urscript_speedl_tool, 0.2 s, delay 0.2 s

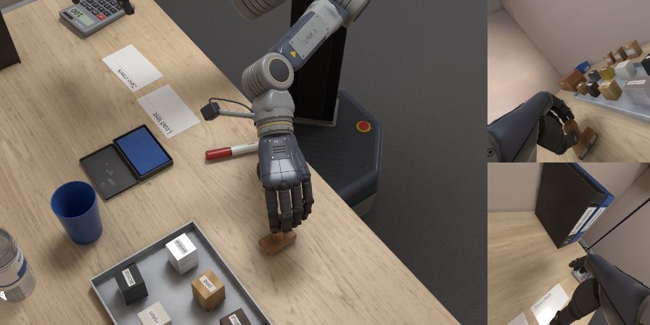R -272 757 945, 5 99 -14, -89 10 44, 96, tips 15 -12 123, 21 106 124, 4 106 125, -13 107 122, -28 104 102. L 43 882 546, 6 88 -47, -12 48 87, 23, tips 15 -26 124, 21 -63 125, 4 -65 125, -12 -59 122, -28 -61 109. Camera 952, -1 80 60, 100 1 0

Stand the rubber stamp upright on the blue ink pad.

speedl(in_tool([0.000, 0.000, 0.000, 0.00, 0.00, 0.00]), a=5) # right
rq_move(0) # right
set_thumb([0.000, 0.000, 0.000]) # right
set_index([0.000, 0.000, 0.000]) # right
set_middle([0.000, 0.000, 0.000]) # right
set_ring([0.000, 0.000, 0.000]) # right
set_little([0.000, 0.000, 0.000]) # right
speedl(in_tool([0.078, 0.029, -0.117, 0.00, 0.25, 0.47]), a=5) # left
rq_move(234) # left
set_thumb([0.000, 0.000, 0.000]) # left
set_index([0.000, 0.000, 0.000]) # left
set_middle([0.000, 0.000, 0.000]) # left
set_ring([0.000, 0.000, 0.000]) # left
set_little([0.000, 0.000, 0.000]) # left
